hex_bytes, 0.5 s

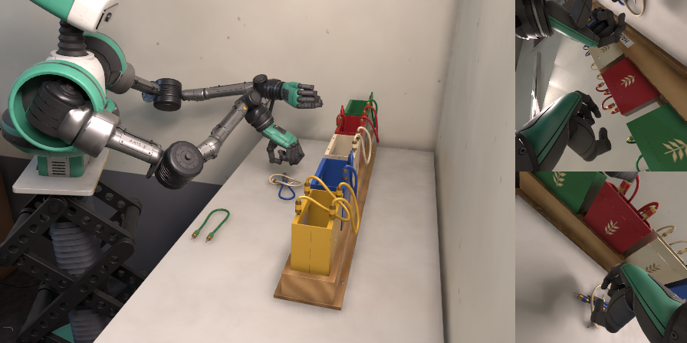R 79 596 1320, 2 100 -3, 97 -2 -22, 10, tips 18 29 107, 18 65 108, 6 43 74, -10 40 66, -21 39 60. L 201 438 1446, 100 5 -5, 5 7 100, 10, tips 17 -29 107, 17 -65 108, 6 -43 74, -10 -40 66, -21 -39 60. Base. Camera 641, 0 42 91, 100 1 0

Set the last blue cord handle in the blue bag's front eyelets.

81A7F4860823833821E44800800800800800800800800800800800800800800800800800800800800800E49800800800800800800800800800800800800800800800800800800
